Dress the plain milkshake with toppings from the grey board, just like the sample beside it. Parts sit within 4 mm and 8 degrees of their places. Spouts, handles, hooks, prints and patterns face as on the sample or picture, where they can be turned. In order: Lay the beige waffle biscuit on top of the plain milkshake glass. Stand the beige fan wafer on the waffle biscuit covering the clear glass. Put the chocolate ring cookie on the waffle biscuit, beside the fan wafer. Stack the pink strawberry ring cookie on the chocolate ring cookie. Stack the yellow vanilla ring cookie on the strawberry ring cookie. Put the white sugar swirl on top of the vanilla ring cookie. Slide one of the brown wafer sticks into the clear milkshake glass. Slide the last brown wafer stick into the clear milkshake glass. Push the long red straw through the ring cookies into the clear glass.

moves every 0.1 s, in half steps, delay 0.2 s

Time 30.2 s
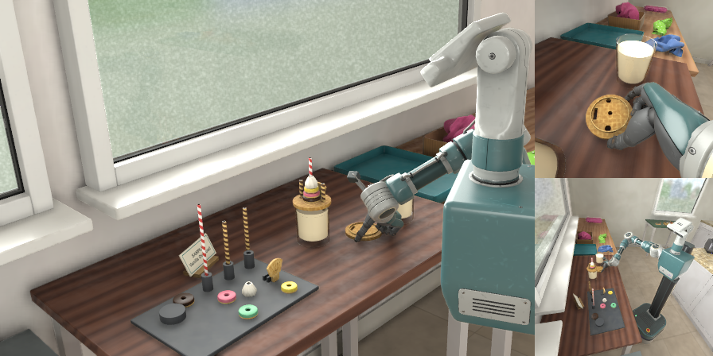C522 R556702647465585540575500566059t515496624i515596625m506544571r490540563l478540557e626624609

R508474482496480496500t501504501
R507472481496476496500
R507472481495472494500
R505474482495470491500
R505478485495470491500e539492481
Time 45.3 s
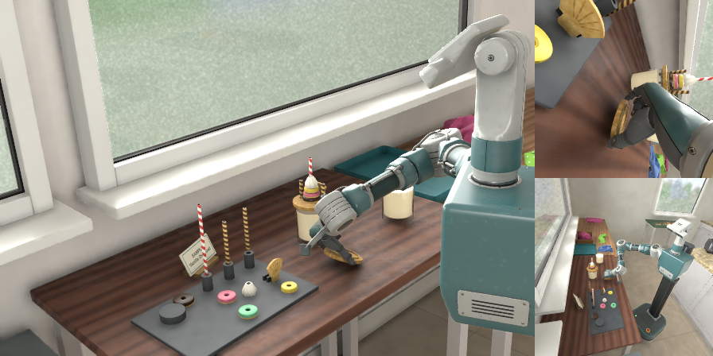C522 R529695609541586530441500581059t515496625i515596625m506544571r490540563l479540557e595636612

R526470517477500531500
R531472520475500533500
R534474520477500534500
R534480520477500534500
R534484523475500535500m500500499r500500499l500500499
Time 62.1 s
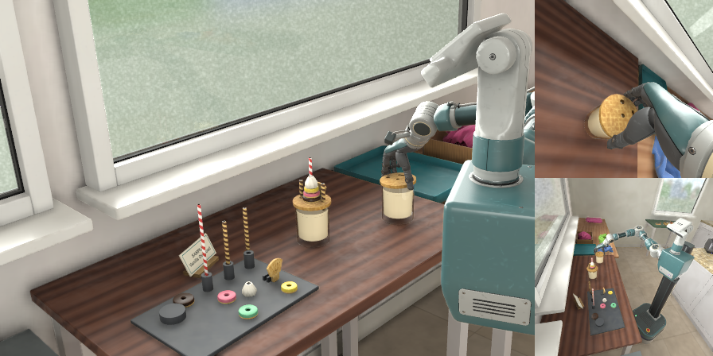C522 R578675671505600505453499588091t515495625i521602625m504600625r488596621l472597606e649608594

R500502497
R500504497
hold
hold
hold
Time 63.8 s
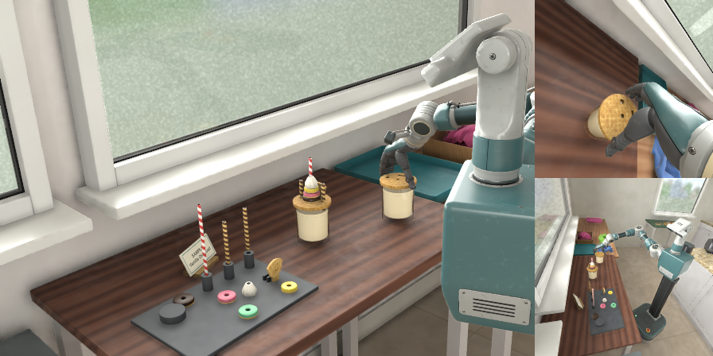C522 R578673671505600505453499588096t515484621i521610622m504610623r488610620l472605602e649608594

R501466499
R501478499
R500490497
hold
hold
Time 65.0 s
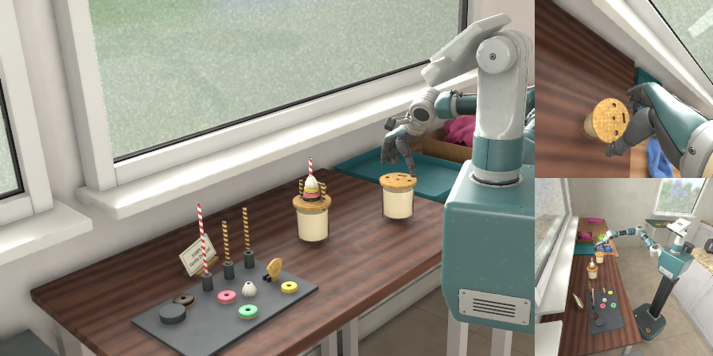C522 R578666671505600504453499588087t515485622i518608623m505565612r487573617l474584609e650607593

Rr501497484l501494473
Rm500499497l501501491
Rr500500495l501501496
Rr500501496l500501497
R496498493t500504501i500489502
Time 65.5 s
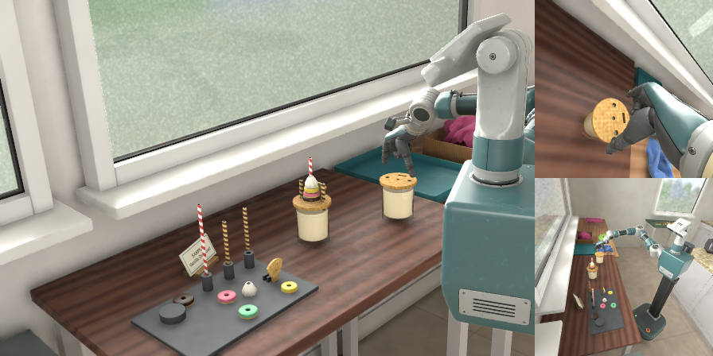C522 R578666671505600505453499588072t515488623i515606623m506544575r490540570l479539562e650607593

R490496480t500510501i500483502
R480496459501498499500t500511501i500483501
R465494434501496499500t500513500i500487500
R452494414501494499500t500512500i500488500
R441494397501492499500t500513500i500487500
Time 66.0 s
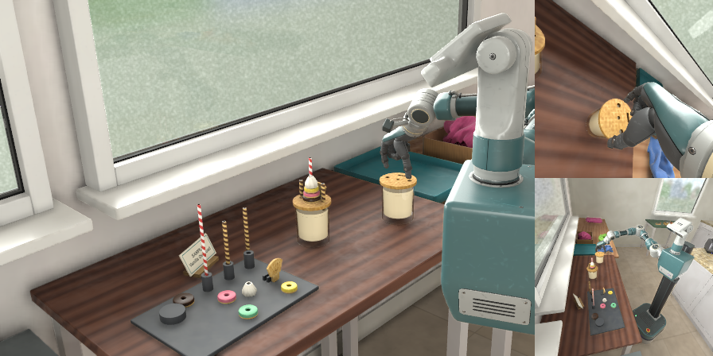C522 R575665665506600505452498588053t515498624i515588625m506543574r490540567l478539559e651607593

R432498391501490499500t500513500i500488500
R424504391503486500500t500512500i500488500
R417512395504482499500t500510500i500488500e473522527
R411518400504480496500t500509500i500495500e454536541
R406520407504478496500t500509500i500495500
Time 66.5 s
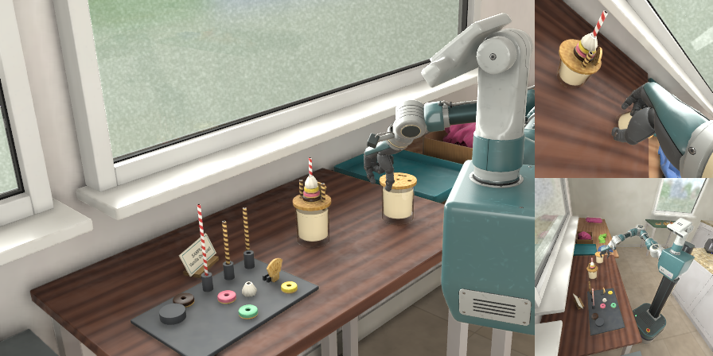C522 R559665640506599508444496583025t515517624i515571625m506543574r490540567l478539559e650606593

R402522411504478496500t500504500i500499500
R400524412504480499500t500500499i500495499m500500499r500500498l500500499
R397522415504484499500t500502500i500498500m500501500r500500499l501500500
R397524418504486499500t500504500i500499500
R395524422503488497500m500500501r500500501l500500501
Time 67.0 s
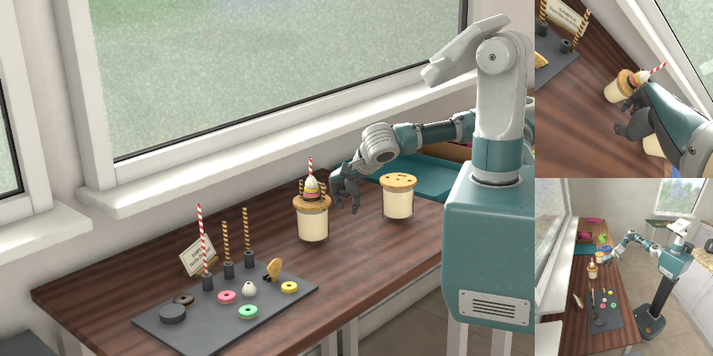C522 R534670618506599514430494572014t515524624i515564625m506543574r490540566l478539559e633617605

R394526426501490499500t500501500i500499500
R392526430501490499500t500501499i500497499m500500499r500500499l500500499e369560507
R396528437503492500500t500499500i500499500m500500499r500499500l501500500e376548496
R408524448503494500500t500503500i500498500m500500499r500500499l500500499
R426522459503496500500i500499500m500500498r500500498l500500499
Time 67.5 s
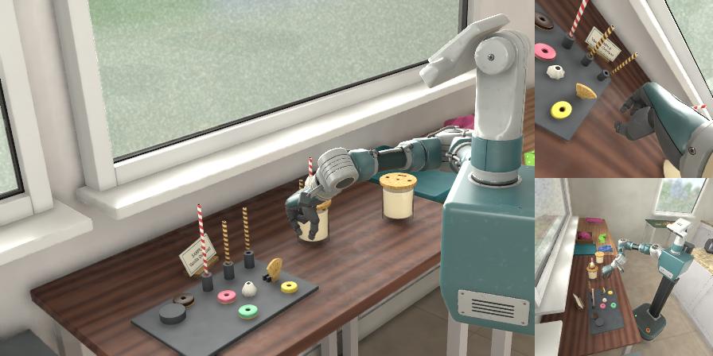C522 R507677600507598516424495564010t515528624i516562625m506544574r490540566l479539559e601635612

R448516472l500500498
R464510481501498501500t500500501i500502500m500500501r500500501l500500501
R479506489t500499500
R488502492
R496500496500500500500
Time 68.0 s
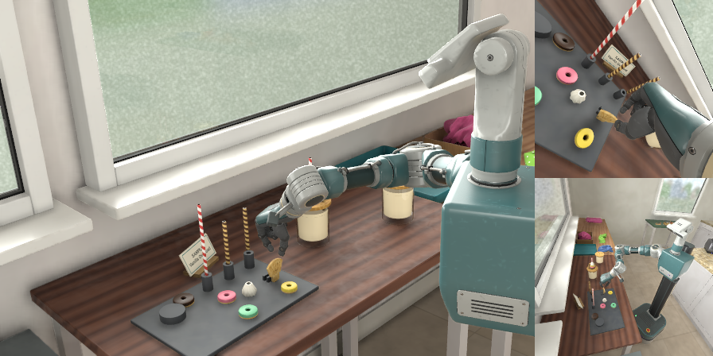C522 R491682592506598518422494562008t515530625i516562625m506543573r490540565l479539559e581643609

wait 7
R503500497
hold
hold
hold
R500510497
R501522499
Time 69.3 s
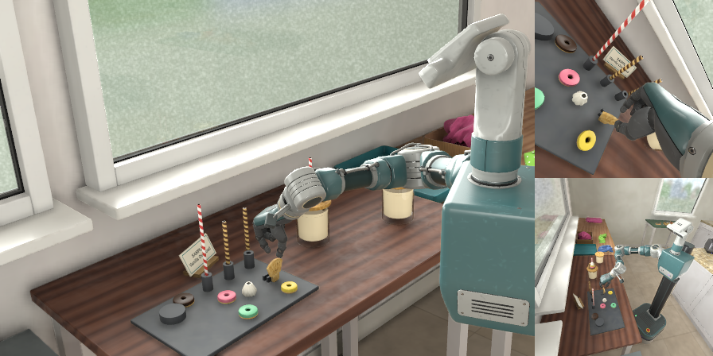C522 R491682592506598518422494562009t515530624i516563625m506544574r490540566l478539560e579643609

R503532497499500501500
R503530497t500502500i500498500
R503522497t500505500i500496500
R501514499i500496500
Rt500504500i500496500
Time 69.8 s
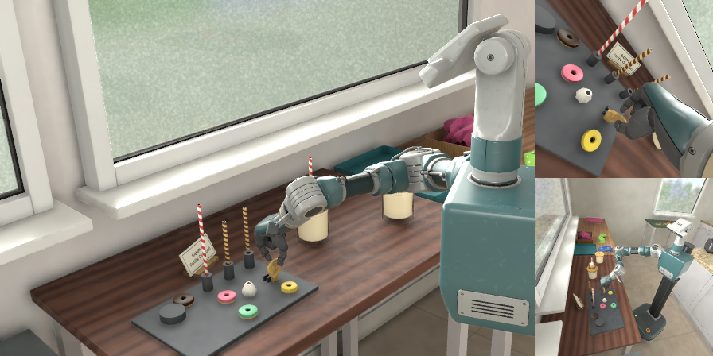C522 R491689592506598517422494562006t515531624i516562625m506544574r490540566l478539560e581646608

Rt499504500i500495500
hold
Rt500504500i501495500
Rt500504500i500495500
Rt501500500i500497500
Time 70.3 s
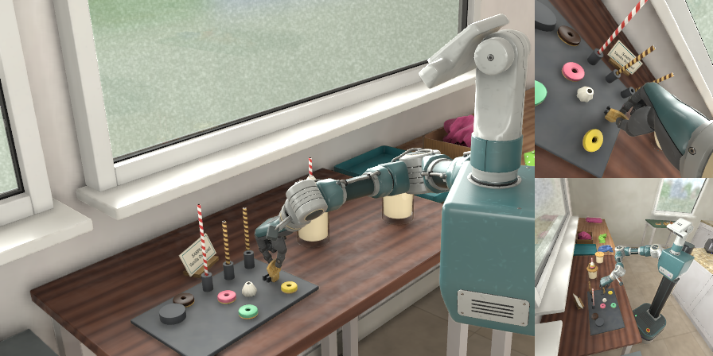C522 R491690592505598517422494562000t515536624i516556626m506544574r490540566l478539560e581646608

Rt500501499m500500499r500500499l501500499
R500500497499500499500i500498498m500500498r500500498
R500494497i500501499l500500498
R500486497i500501499
R502474496
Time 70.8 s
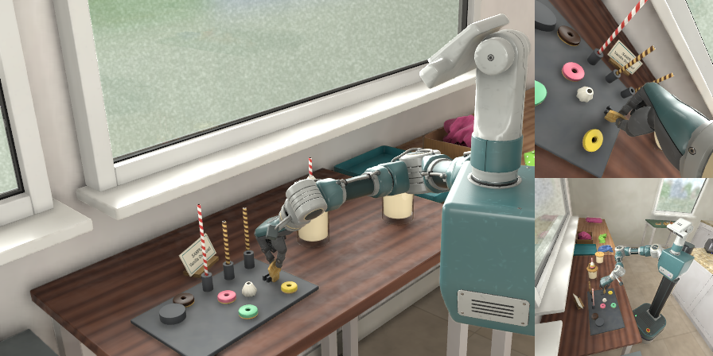C522 R491690592506598516422494562000t515535624i517552626m506544573r490540565l479539559e581646608

R503468497
R501470499
R500478497
R500488497
hold
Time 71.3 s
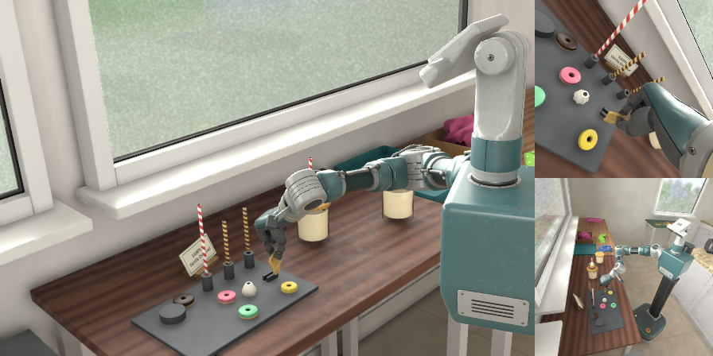C522 R491683592506598516422495562000t514535624i517552626m506544572r490540564l478539558e580644609

hold
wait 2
R511488506501504501500
R526474517501508501500
R551458533500514500500t502504499i500502499m500500499r500501499
R570448545500522500500e561462518
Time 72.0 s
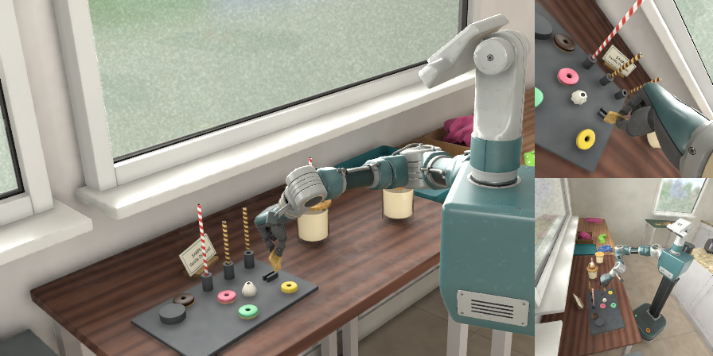C522 R492682593506598517423494563000t514535624i517552626m506544572r490540564l478539558e581644609

R592446558501532499500e577456517
R605452564501540499500
R614460567501546499500t500502500i500499500
R616466570501550499500
R615468574501550499500
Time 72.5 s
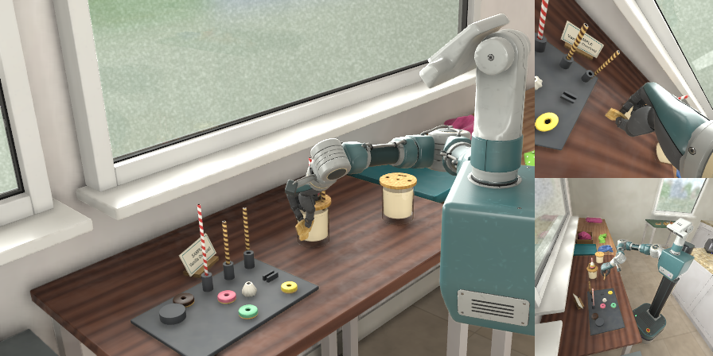C522 R513670606510598515441494581000t516537624i516555625m506544571r490541563l478539558e597635613

R610470578501550499500
R607470584501550499500i500497499
R603470588501550499500
R600470593501548499500
R595470597501548499500t499502499
